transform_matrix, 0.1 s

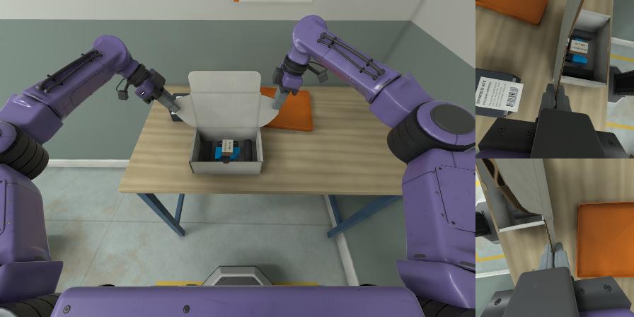R 642 -132 189, 0 21 -98, 100 0 0, 7. L 644 212 177, 0 -57 -82, -100 0 0, 7. Base. Head 0 54. Camera 123 0 602, 58 0 -81, 0 -100 0
right matrix: 0.003 1.000 0.000 0.642 0.977 -0.003 0.211 -0.132 0.211 -0.001 -0.977 0.189; gripper: 0.007
left matrix: -0.002 -1.000 -0.002 0.644 -0.819 0.003 -0.574 0.212 0.574 0.000 -0.819 0.177; gripper: 0.007
base: 0.000 0.000 0.000
head: -0.001 0.950

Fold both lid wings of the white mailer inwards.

right matrix: 0.003 1.000 0.001 0.642 0.977 -0.003 0.212 -0.132 0.212 0.000 -0.977 0.190; gripper: 0.004
left matrix: -0.003 -1.000 -0.001 0.644 -0.819 0.003 -0.573 0.212 0.573 -0.001 -0.819 0.177; gripper: 0.004
base: 0.000 0.000 -0.001
